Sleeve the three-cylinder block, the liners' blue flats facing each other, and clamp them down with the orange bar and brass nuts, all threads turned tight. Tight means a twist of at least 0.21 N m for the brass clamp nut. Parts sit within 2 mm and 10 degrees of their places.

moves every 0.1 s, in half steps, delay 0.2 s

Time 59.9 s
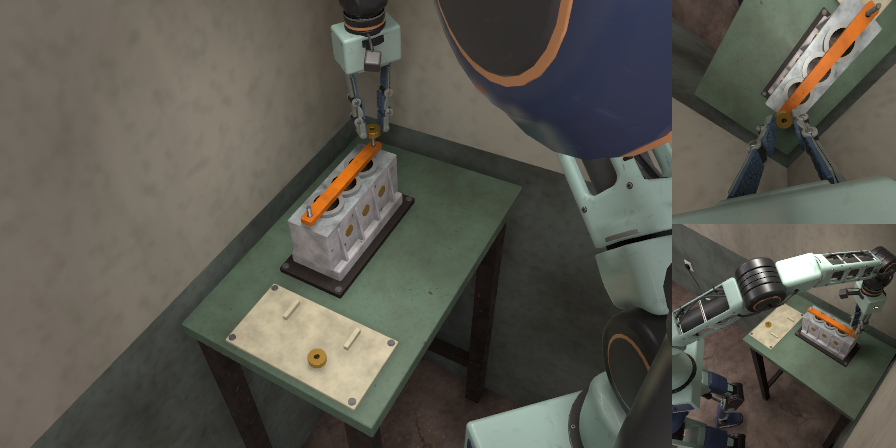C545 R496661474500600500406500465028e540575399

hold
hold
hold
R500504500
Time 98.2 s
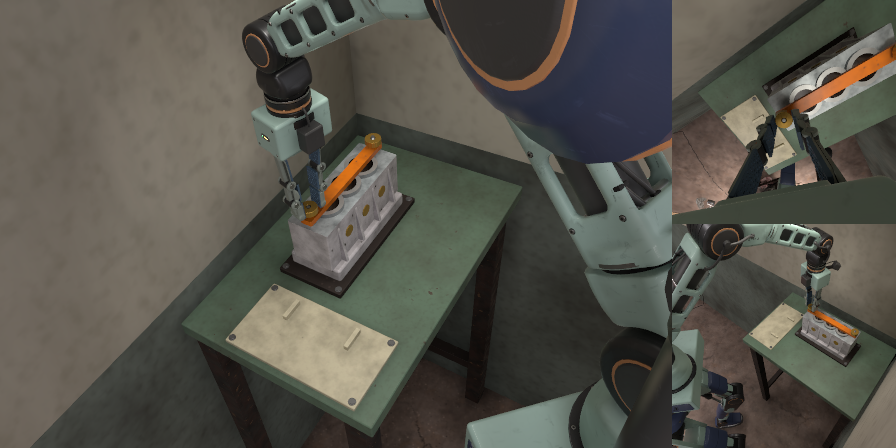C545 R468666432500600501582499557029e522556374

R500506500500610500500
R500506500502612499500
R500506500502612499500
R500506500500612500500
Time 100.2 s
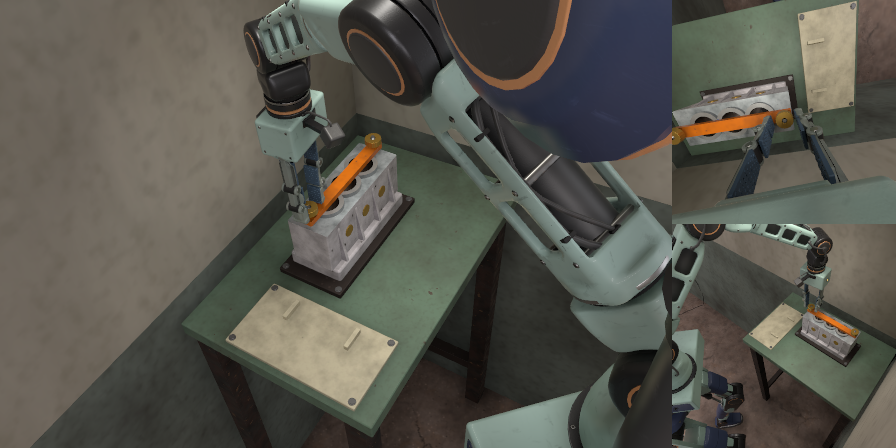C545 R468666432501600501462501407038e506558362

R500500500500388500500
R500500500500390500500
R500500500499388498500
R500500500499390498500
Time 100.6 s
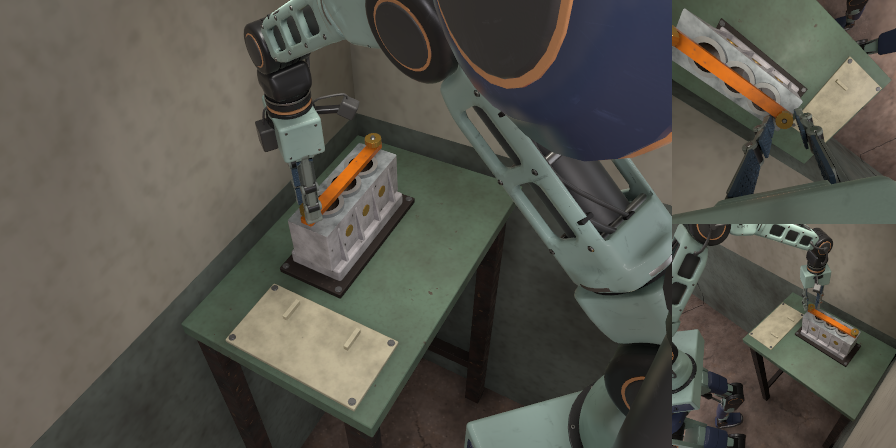C545 R468666432501600501543500410038e511557366

R499498498498390501500
R500498500498390501500
R501500502500390500500
R500502500499390498500
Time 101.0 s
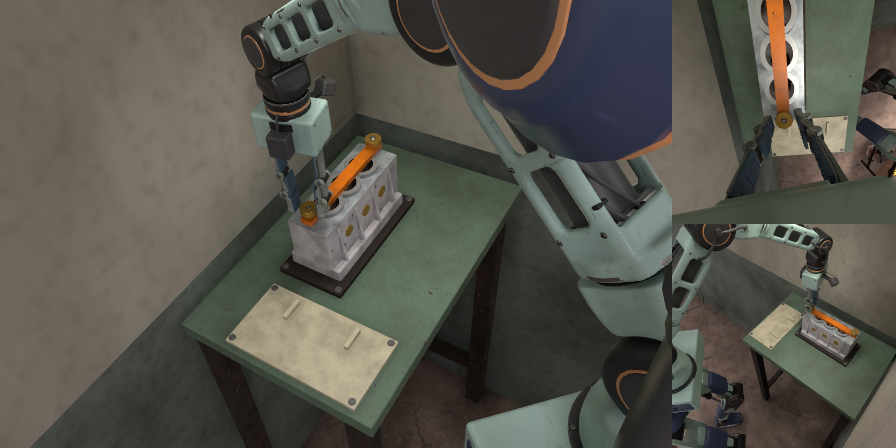C545 R468666432501600501596499472038e516556370

R499500498497390499500
R500500500498390501500
R500500500500390500500
R500500500500390500500
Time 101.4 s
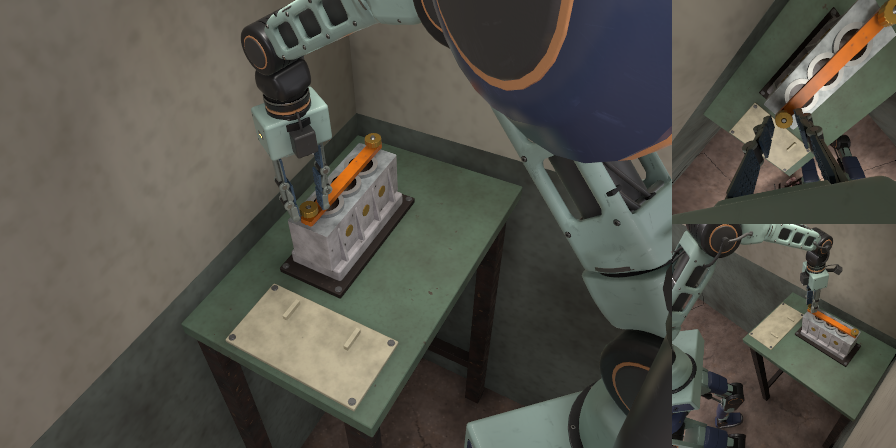C545 R468666432501600500585499552038e521556374

R500500500498390501500
R500500500497390499500
R500500500500390500500
R499502498500388500500
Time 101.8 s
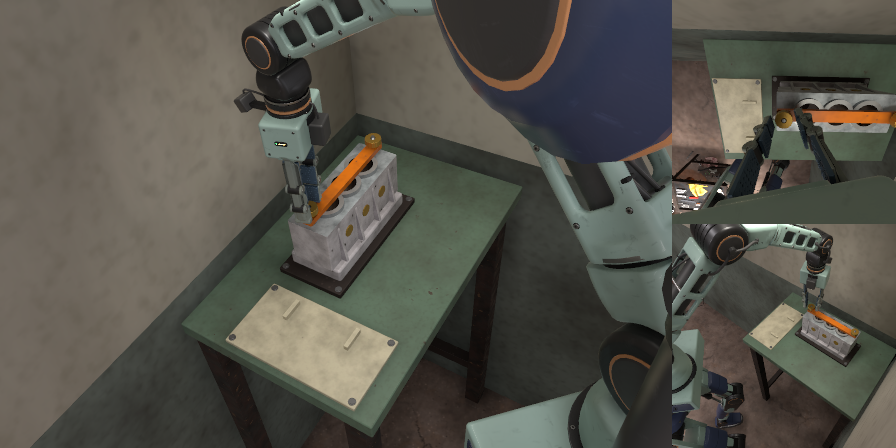C545 R468666432500600500519499598038e526557378

R502500499500390500500
R500500500500390500500
R500500500500390500500
R500500500499388498500
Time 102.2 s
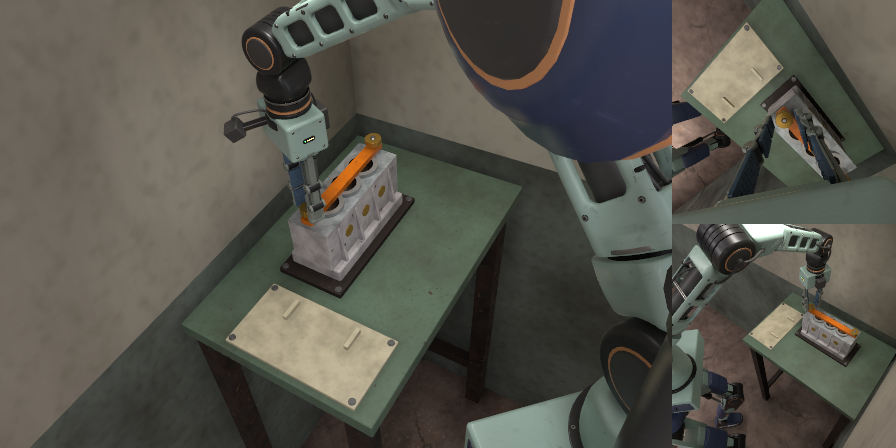C545 R468666432501600501440500580038e531559383

R500500500499390498500
R500500500498390501500
R500500500498390501500
R500500500500390500500
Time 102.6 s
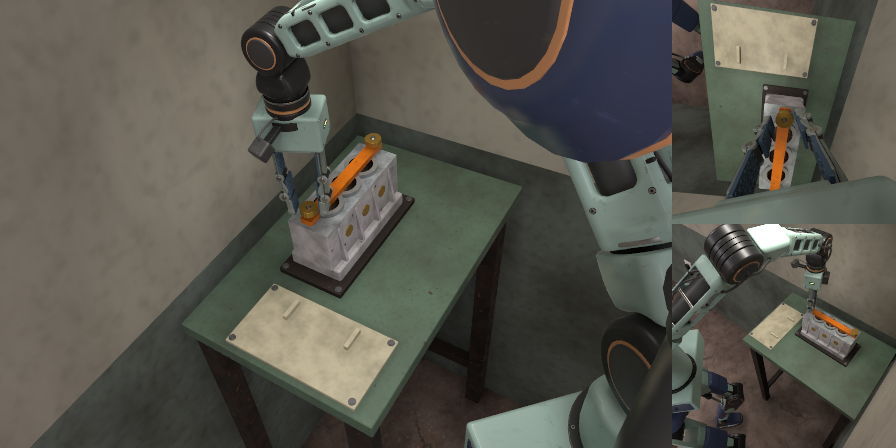C545 R468666432501600501400501509038e535561387

R498502501500394500500
R500500500499404498500
R500500500500440500500
R500500500
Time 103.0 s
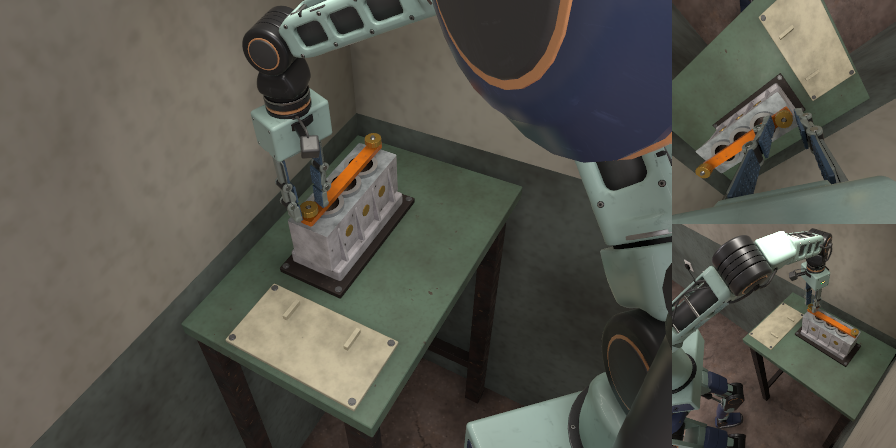C545 R468666432501600501425501433038e540565392

hold
R500500500500500500477
hold
hold
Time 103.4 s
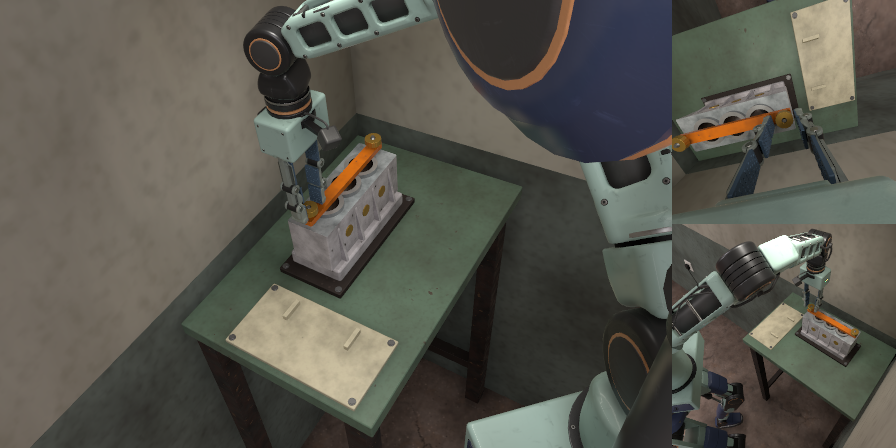C545 R468666432501600501446501416038e541566393

hold
hold
hold
hold
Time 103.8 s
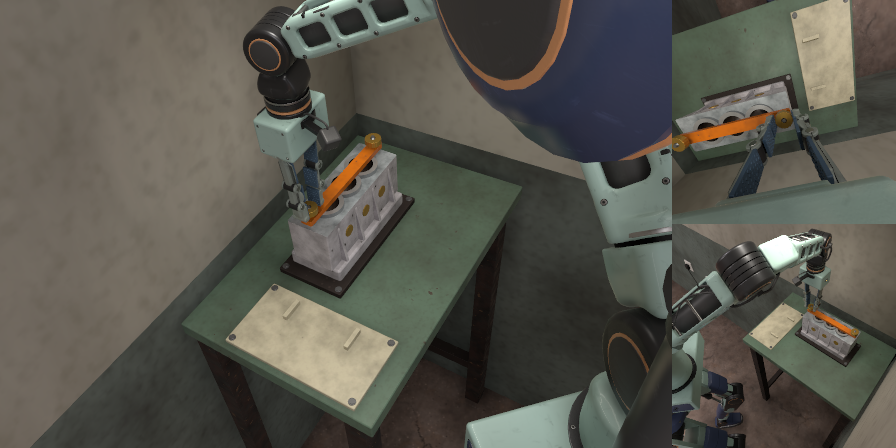C545 R468666432501600501446501416029e541566393

hold
R500500500500548500500
R500500500500594500500
R500500500500608500500
R500500500500610500500
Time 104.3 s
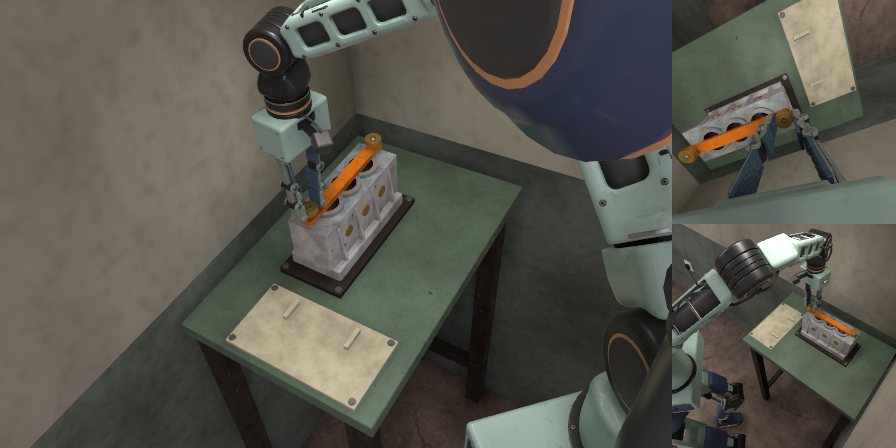C545 R468666432501600501427501432029e540565392

R500500500500610500500
R500500500500612500500
R500502500502612499500
R500502500502610499500
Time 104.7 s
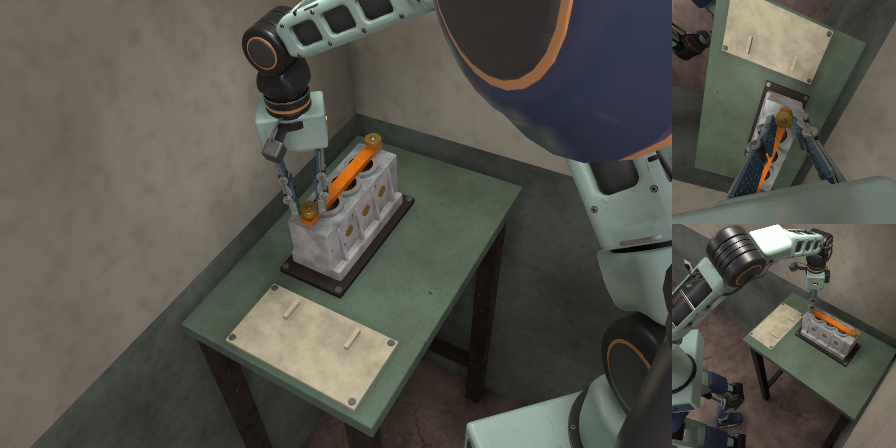C545 R468666432501600500400501507029e536562388

R500502500502610499500e484488484
R500502500502612499500
R500502500503612501500
R500502500503612501500
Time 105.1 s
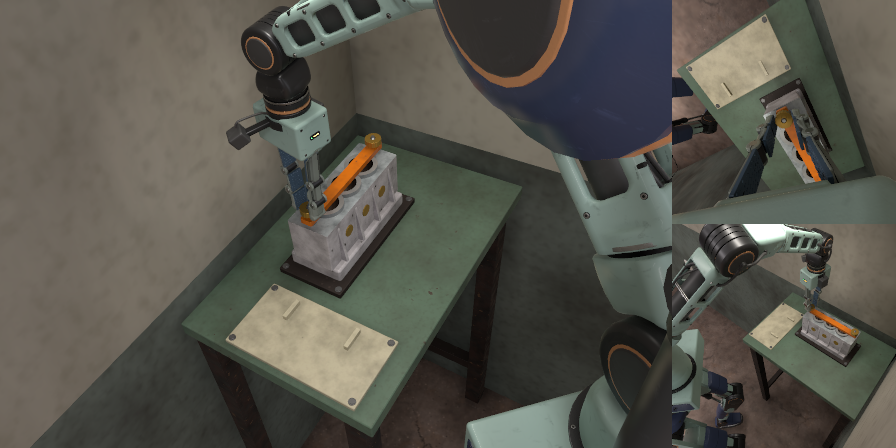C545 R468666432501600500438501578029e531559384

R500502500500610500500
R500502500500610500500
R500502500502610499500
R500502500502610499500
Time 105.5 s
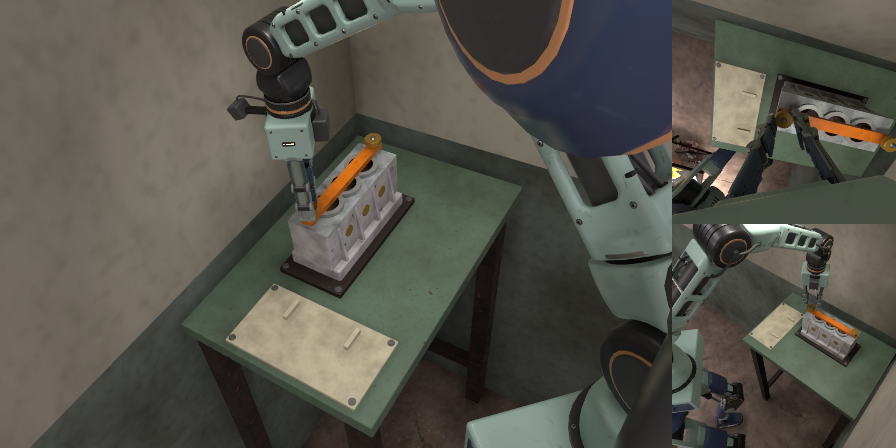C545 R468666432501600500517500599029e527557380

R500502500502610499500
R502502499502612499500
R502502499502612499500
R500502500500610500500
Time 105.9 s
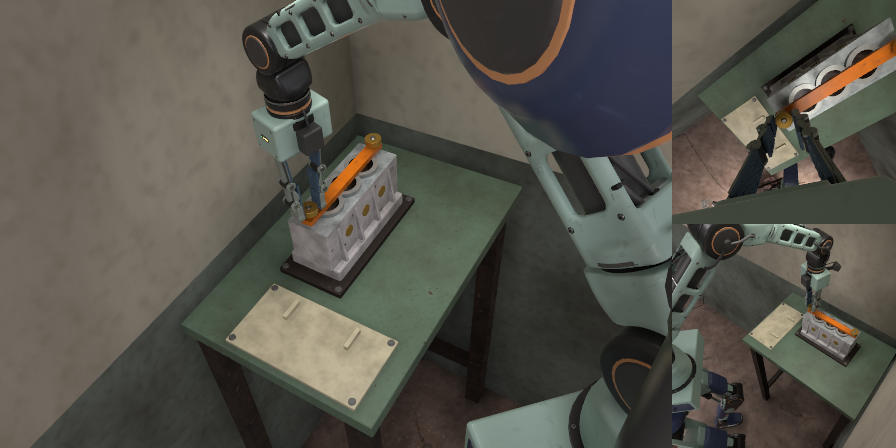C545 R468666432500600500584499554029e522556375

R500502500500610500500
R500502500502612499500
R500502500502612499500
R500502500500610500500
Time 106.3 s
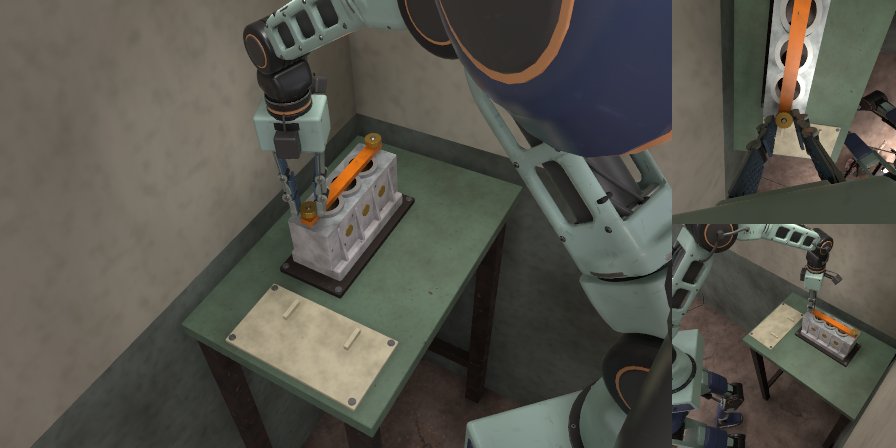C545 R468666432500600500596500473029e517556371

R500502500500610500500
R500502500502610499500
R500502500502612499500
R500502500500610500500
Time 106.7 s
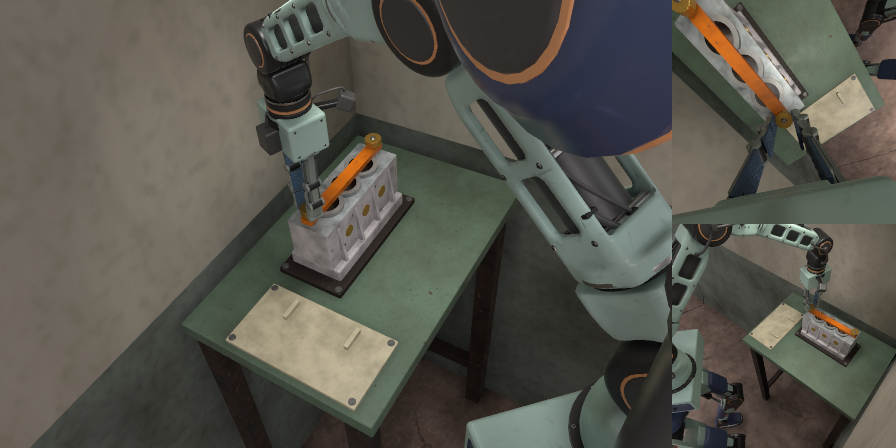C545 R468666432500600500545500411029e512556367

R500502500502612499500
R500502500502608499500
R501502502502600499500
R501502502502586499510
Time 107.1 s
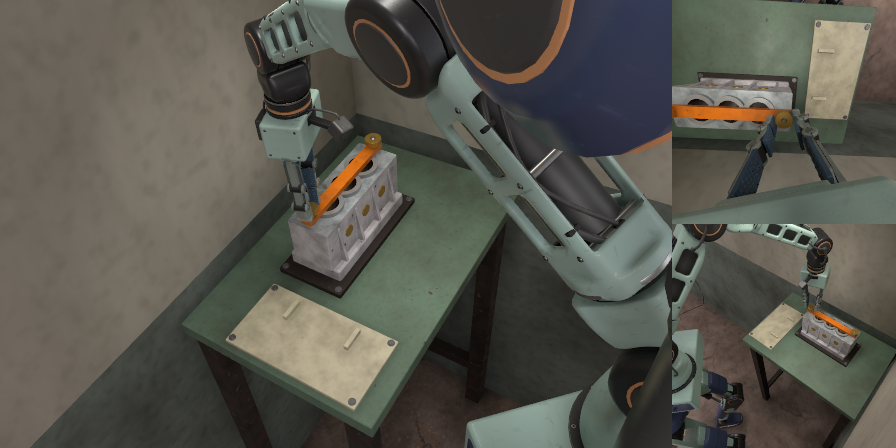C545 R468666432501600500464500407029e506558363

R501502502502552499509
hold
R500500500
R500500500500492500500
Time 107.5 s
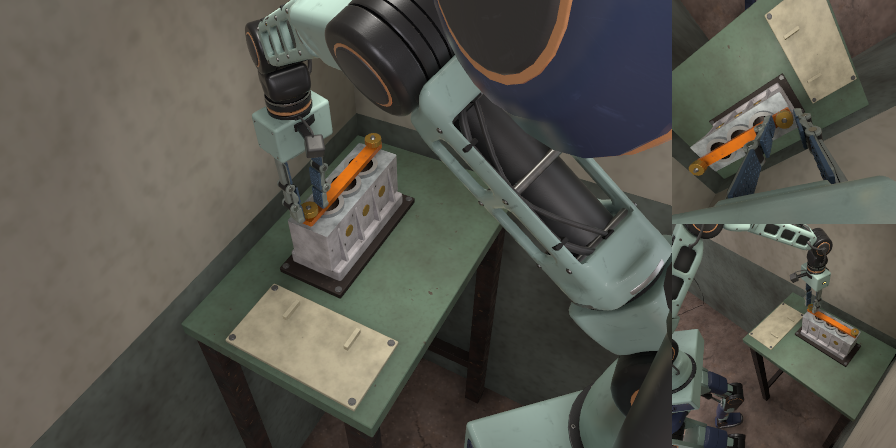C545 R468667432501600500423501436038e503559360

R500500500500452500500
R500500500500412500500
R499500498500394500500
R500500500499390498500
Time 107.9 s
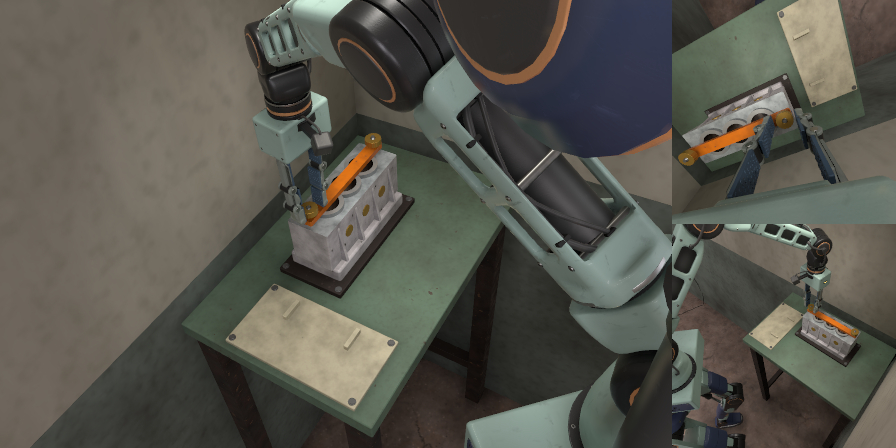C545 R468667432501600501441501419038e503559360

R500500500497388499500
R500498500498390501500
R500498500498390501500
R500500500500388500500
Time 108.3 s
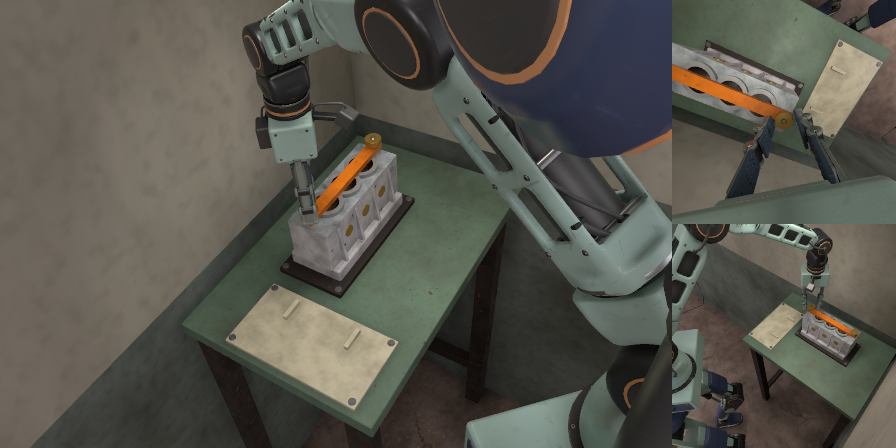C545 R468667432501600500519500402038e508557364

R500502500500388500500
R500500500498388501500
R500498500498390501500
R501500502500392500500
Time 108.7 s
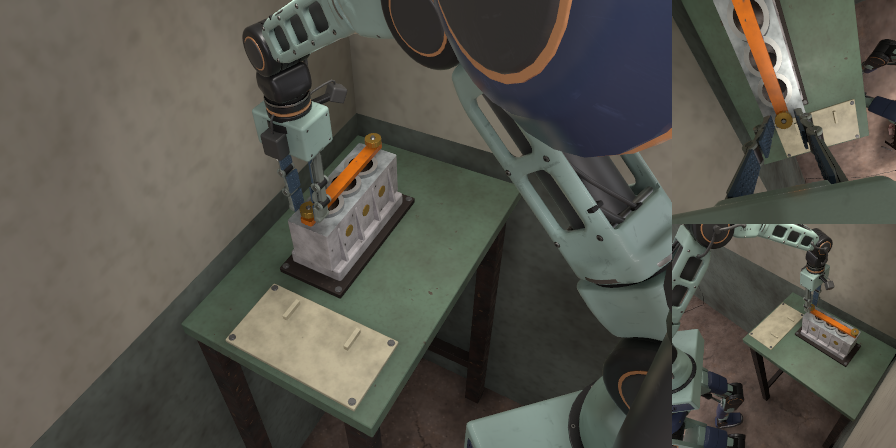C545 R468667432501600501586500449038e514556368

R500500500500390500500
R500500500499390498500
R500500500499388498500
R500500500498388501500
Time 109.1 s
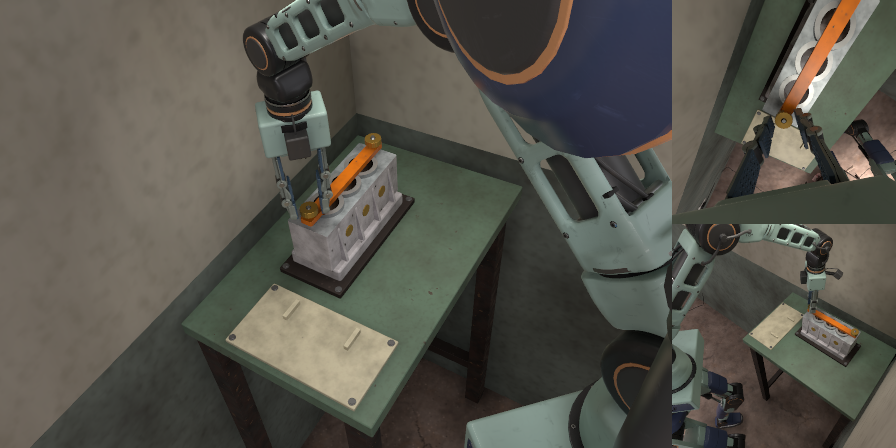C545 R468666432500600501596499528038e519556373

R500500500498390501500
R500500500500390500500
R500500500500390500500
R502500499499390498500
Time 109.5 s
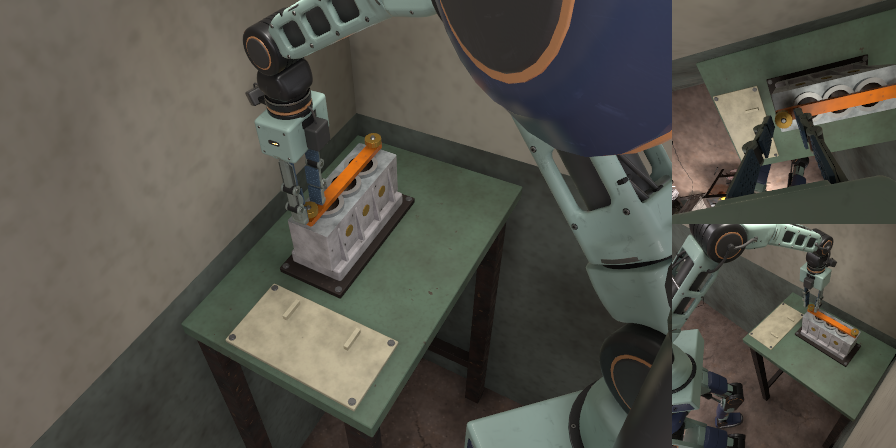C545 R468667432500600500543499590038e524556377

R500502500499388498500
R498500501498390501500
R500500500498390501500
R502500499500390500500
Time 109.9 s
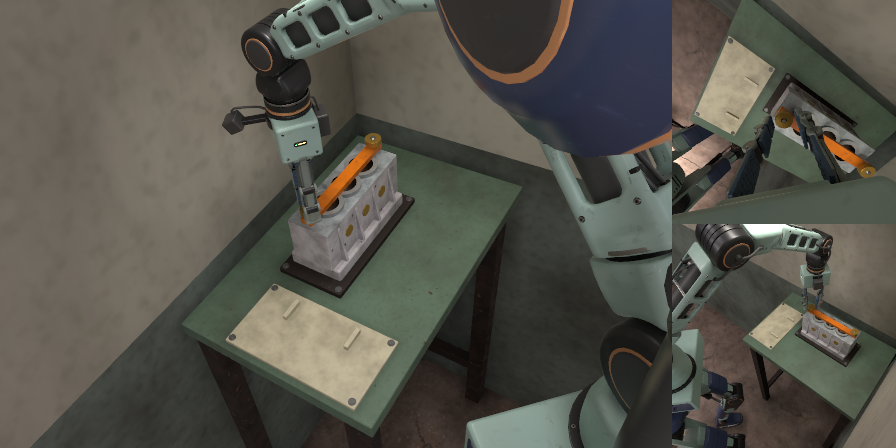C545 R468667432501600500462500592038e528558381

R500500500500388500500
R500500500500388500500
R500500500500390500500
R500500500499390498500
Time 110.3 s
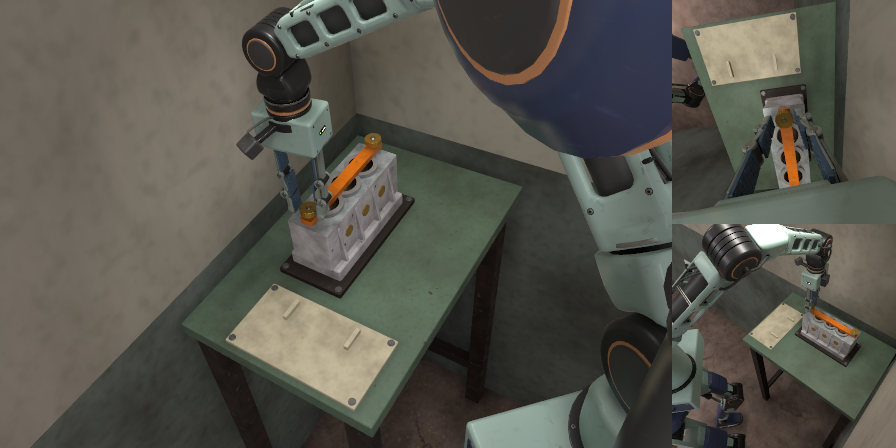C545 R468666432501600501406500534038e533560386

R500500500497390499500
R500502500498390501500
R500500500500400500500
R500500500500418500500
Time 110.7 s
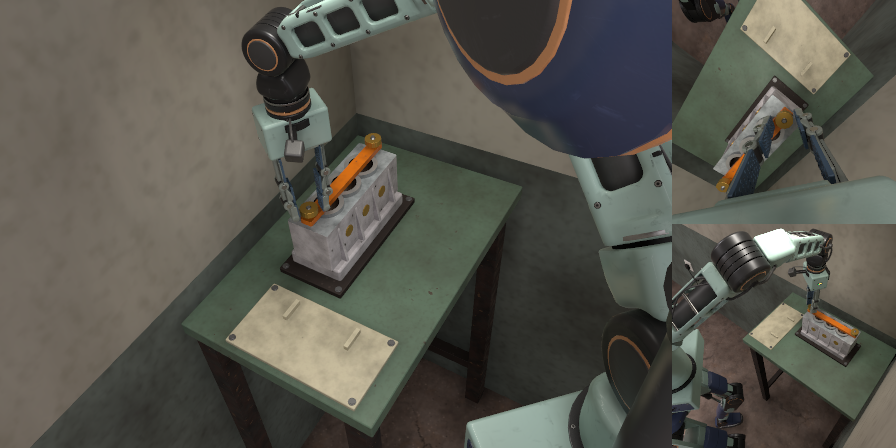C545 R468667432501600500412501453038e538563390

R498500501500452500500
hold
hold
R500500500500500500477
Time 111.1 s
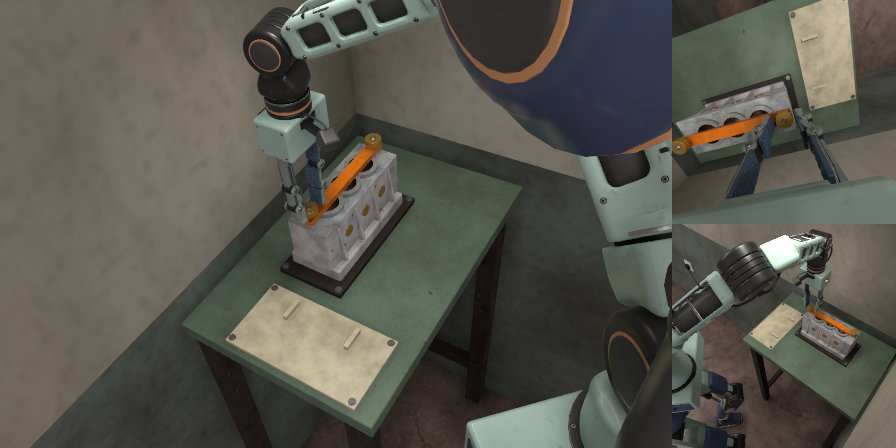C545 R468667432501600501444501417038e541566393

hold
hold
hold
hold
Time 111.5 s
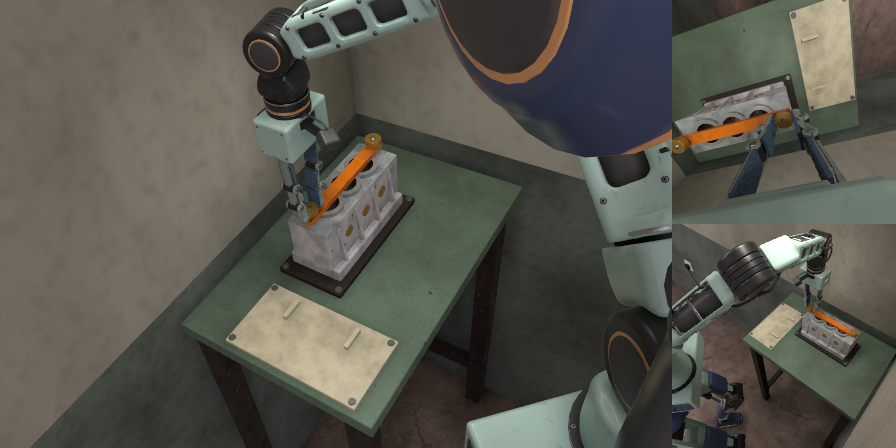C545 R468667432501600501445501417029e541566394

hold
hold
hold
R500500500500548500500
R500500500500594500500
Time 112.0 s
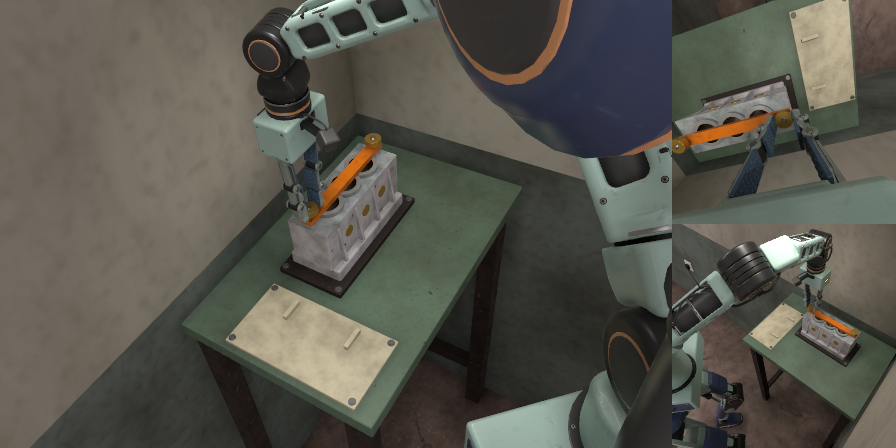C545 R468667432501600501445501417028e541566394

R500500500500610500500
R500500500500610500500
R500500500502610499500
R500500500502610499500
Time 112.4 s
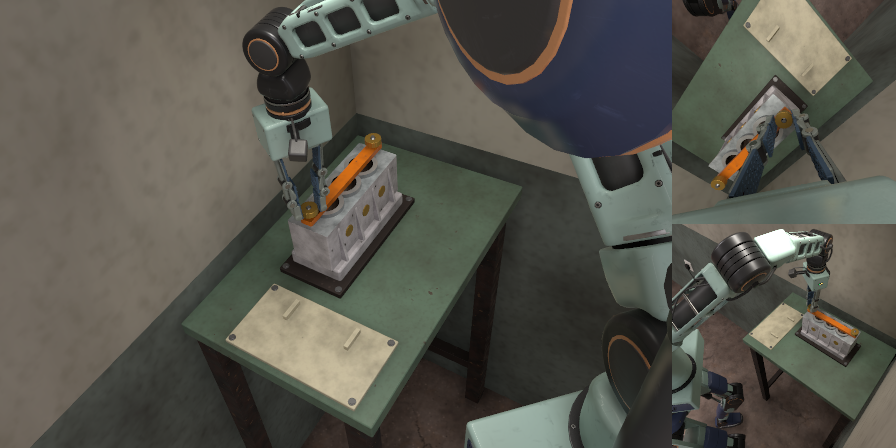C545 R468667432501600500405501468028e538564391

R500500500502610499500e485488481
R500500500502610499500
R500500500500610500500
R500500500500610500500
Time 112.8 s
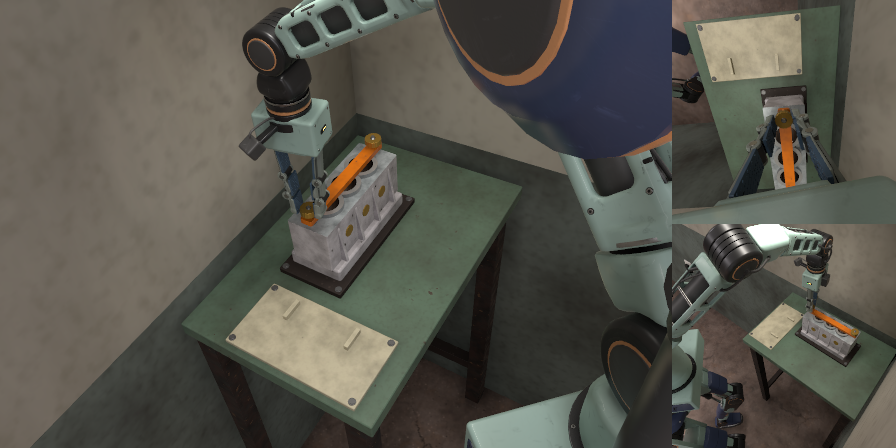C545 R468667432501600500412500548028e534560386

R500500500502612499500
R500500500502612499500
R500502500502612499500
R500502500502610499500
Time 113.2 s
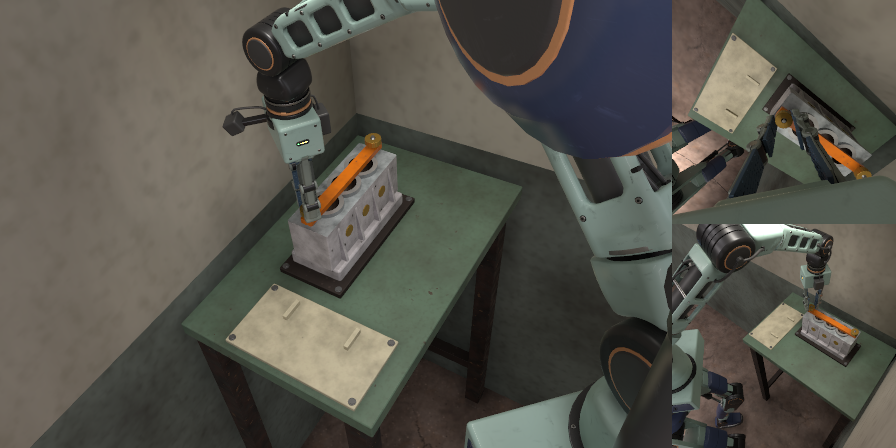C545 R468667432501600500477500597028e529558382

R500502500502610499500
R500502500503610501500
R500502500503612501500
R500502500500610500500
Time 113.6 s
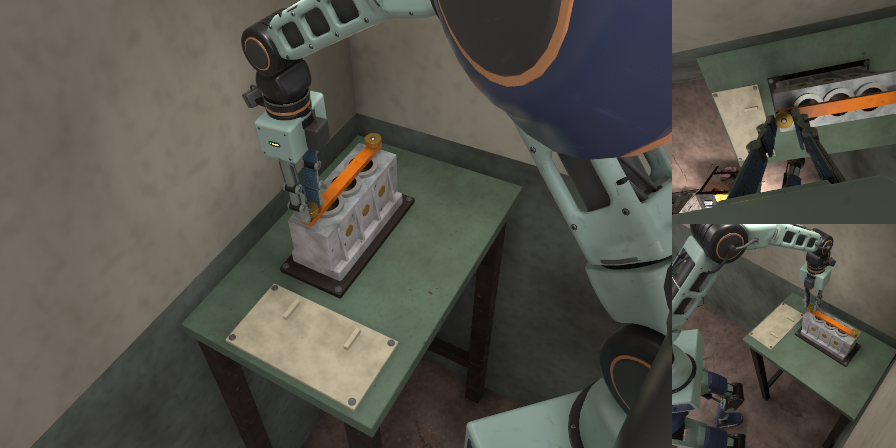C545 R468667432501600500557499582028e524557377

R500502500500610500500
R500502500502612499500
R500502500502610499500
R500502500500610500500
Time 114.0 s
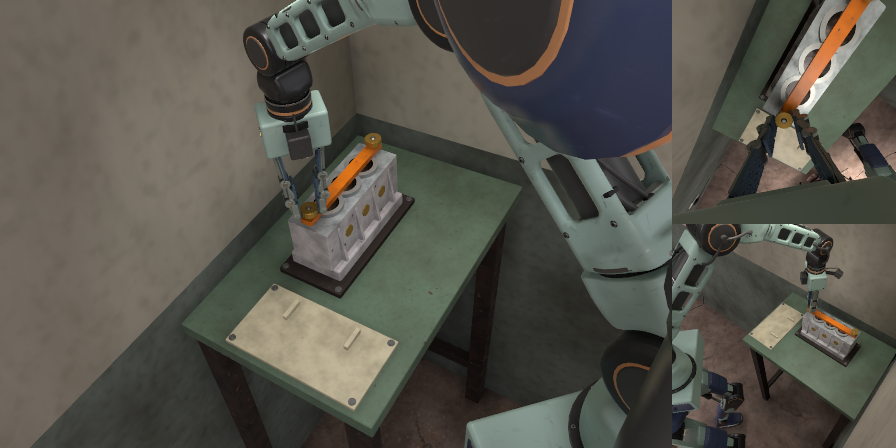C545 R468667432500600500599500514028e519556373

R500502500500612500500
R500502500502612499500
R500502500502610499500
R500502500500610500500
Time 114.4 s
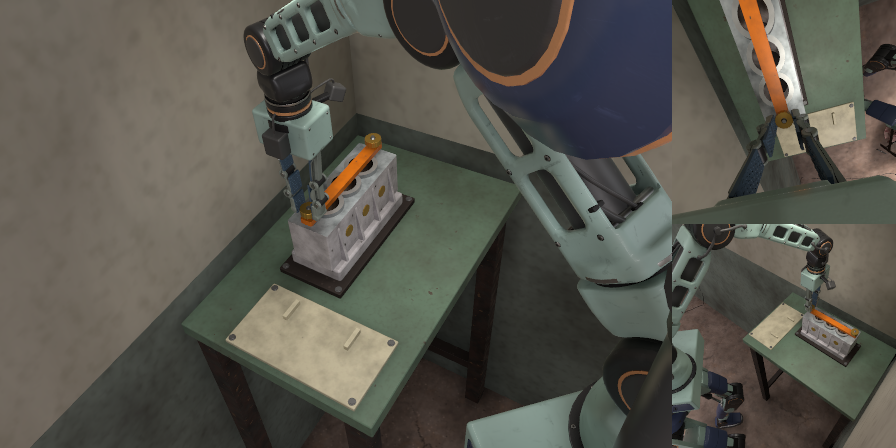C545 R468667432500600500576500435028e514556369

R500502500500612500500
R500502500502612499500
R500502500502610499500
R501502502502610499500
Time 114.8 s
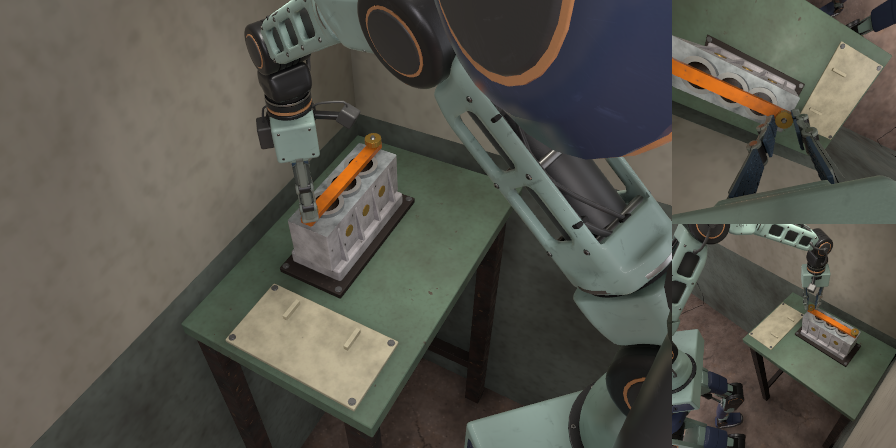C545 R468667432500600500503500400028e509557365

R501502502502602499500
R501502502502588499510
R500502500502554499500
hold
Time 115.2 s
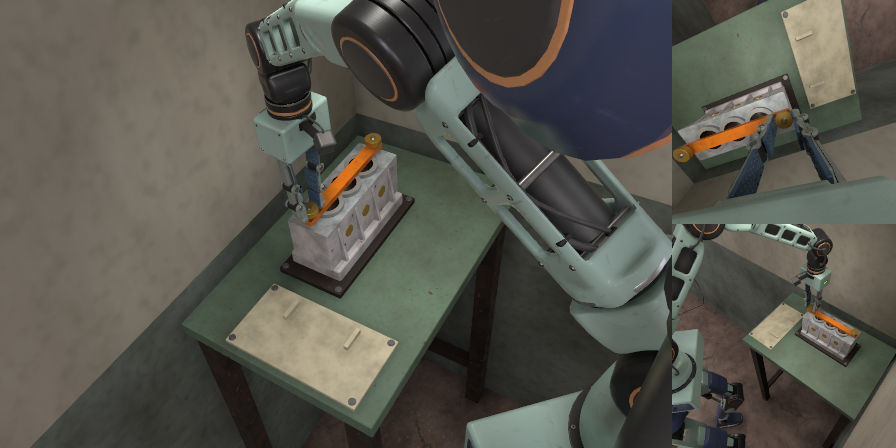C545 R468667432500600500432500427029e504559361

R500500500
R501500502500492500500
R500500500500454500500
R500500500500412500500
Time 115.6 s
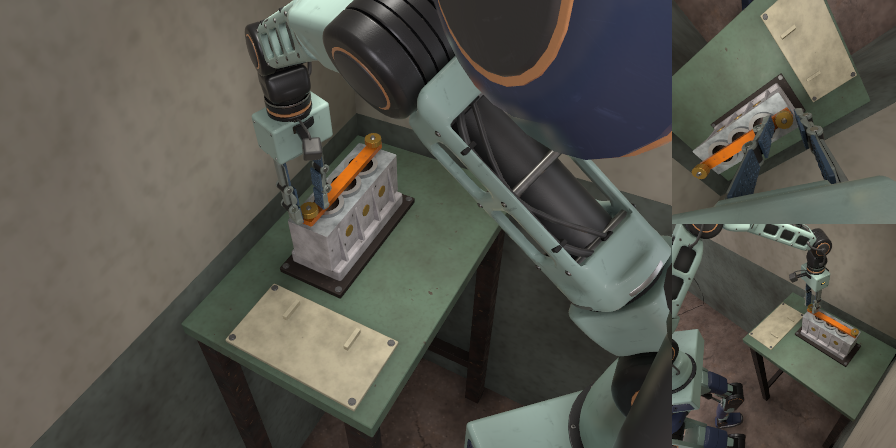C545 R468667432501600501421501438038e502560360

R502500499499392498500
R500500500499388498500
R498498501498388501500
R500498500498388501500
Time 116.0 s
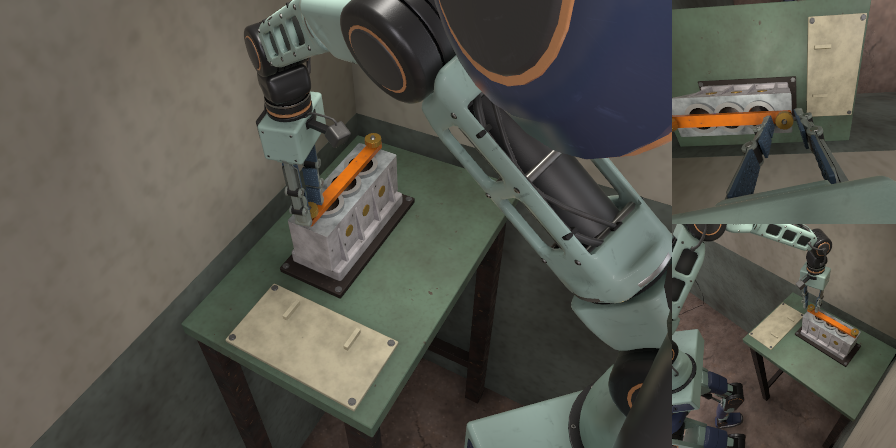C545 R468667432501600501474501403038e506558362

R500500500498390501500
R500502500500392500500
R500500500500390500500
R502498499498388501500
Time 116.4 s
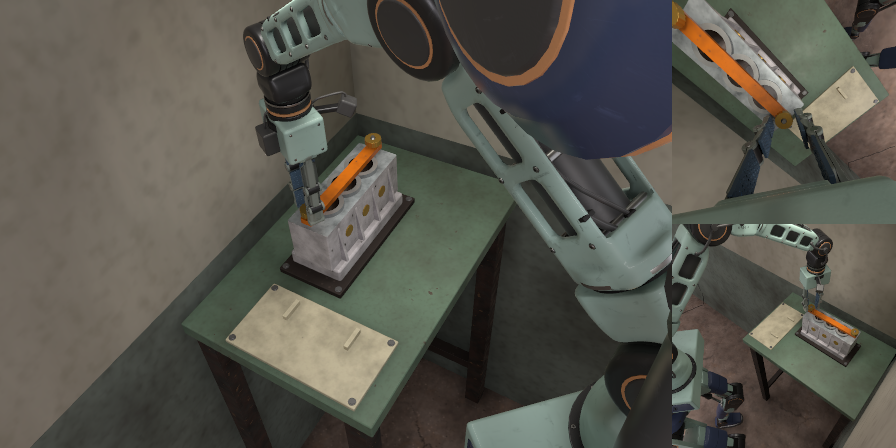C545 R468667432501600501554500416038e511557366

R500500500497390499500
R500500500499390498500
R500500500500390500500
R500498500498390501500
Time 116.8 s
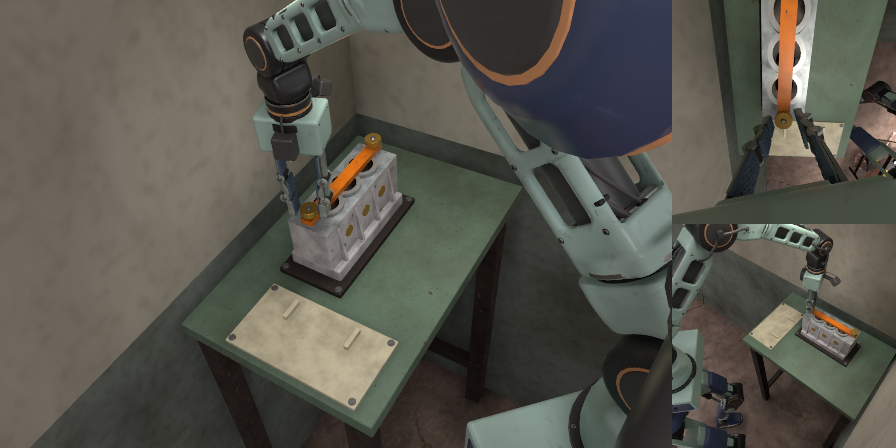C545 R468667432501600500599499484038e516556371

R500500500498388501500
R500502500500390500500
R500500500500390500500
R500500500499390498500
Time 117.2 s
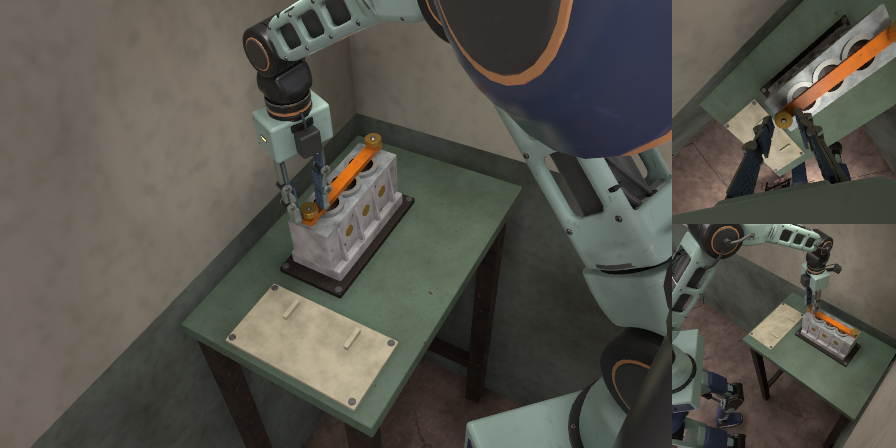C545 R468667432501600501578499563038e521556375

R500500500499388498500
R500500500498390501500
R500500500498390501500
R500500500500390500500
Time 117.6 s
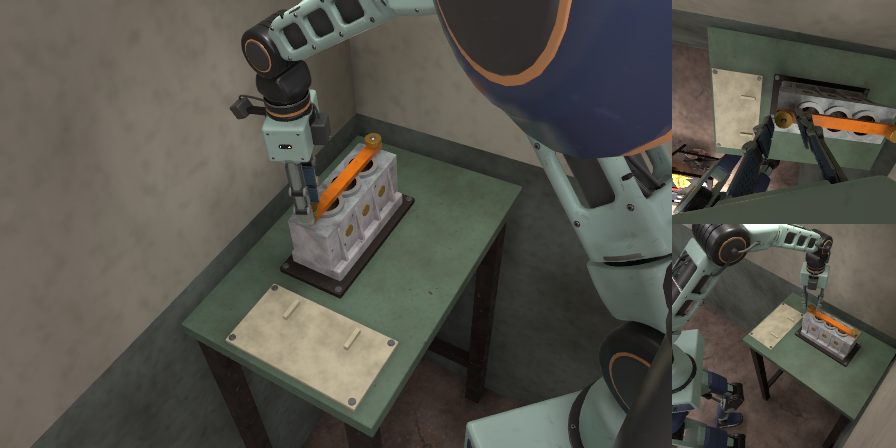C545 R468667432501600501506499600038e526557379

R498500501500390500500
R500500500499388498500
R500500500499390498500
R500500500498390501500
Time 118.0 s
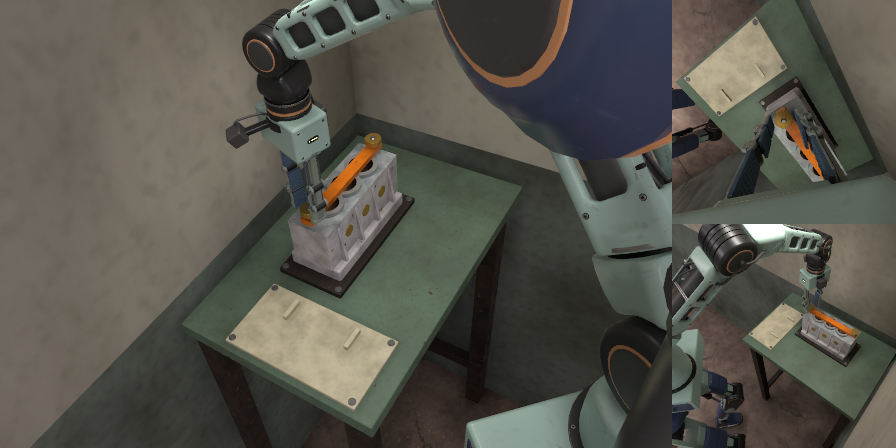C545 R468667432501600501430500571038e531559383

R502500499498390501500
R502502499500390500500
R497500499500388500500
R500500500499392498500
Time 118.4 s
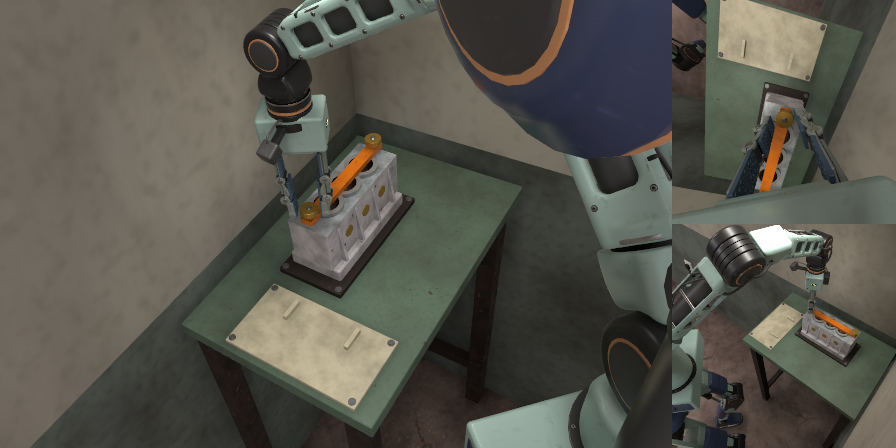C545 R468667432501600500400501496038e535562388

R501500502500406500500
R500500500498426501500
R500500500500458500500
R500500500500486500500
